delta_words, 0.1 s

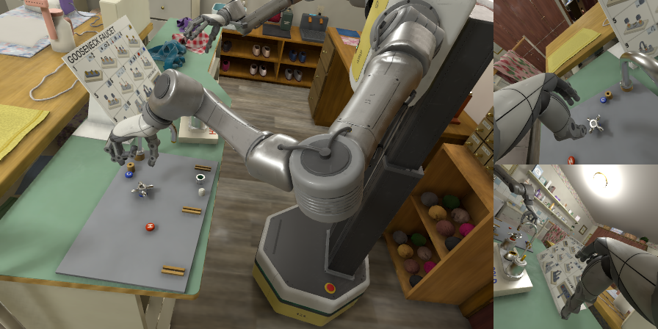R -132 448 1216, -40 79 -47, -52 -62 -59, 104, tips 9 -10 133, 25 112 135, 6 113 135, -11 113 131. L -209 507 563, 0 100 1, 100 0 -2, 53, tips 13 -16 134, 26 -85 136, 6 -86 135, -11 -43 71. Base. Camera 1479, 8 66 75, 99 -12 0

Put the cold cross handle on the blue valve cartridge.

Rt500500500i500500500m500500500r500500500 L left 3 down 33 near 6 tipaway 0 open 1t500500500i500500500r500499499 B500500500
